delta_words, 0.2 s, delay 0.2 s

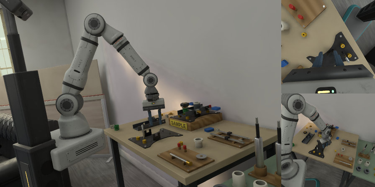R 36 308 1097, 0 100 1, -100 0 7, 35. Base. Camera 417, -2 13 99, 99 14 0

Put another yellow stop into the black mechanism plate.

R right 79 down 46 near 56 cw 24
